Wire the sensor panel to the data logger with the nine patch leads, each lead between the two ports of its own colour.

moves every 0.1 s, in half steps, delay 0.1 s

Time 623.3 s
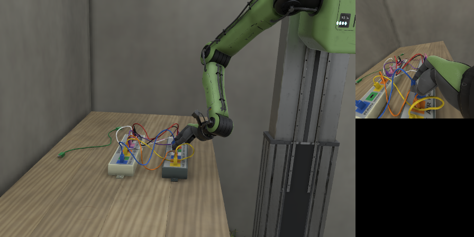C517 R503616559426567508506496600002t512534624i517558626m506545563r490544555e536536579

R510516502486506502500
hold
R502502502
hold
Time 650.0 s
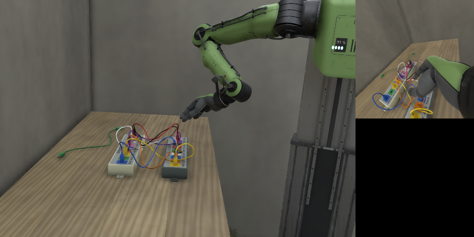C517 R508589556423561482484509598016t515525625i515569626m507544574r490540566e528522594

R454490492460532536500
R458492492460532534500
R460492492462532532500
R460494490462532532500
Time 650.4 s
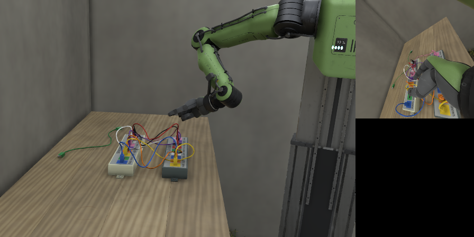C517 R497586555406533489501535594016t515525625i515569626m507544574r490540566e527525592

R460496490460530532500
R460496490460530532500
R460496488460530532500
R458496488458530534500
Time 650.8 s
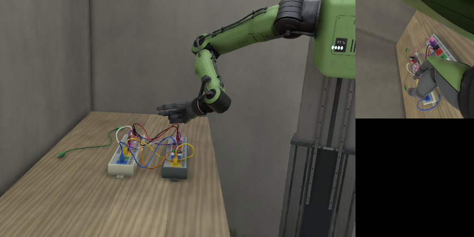C517 R488584554401508507510562578016t515525625i515569626m507544574r490540566e528532589

R456496488458528534500
R454496488460528534500
R454496488458528532500
R454494488458528534500
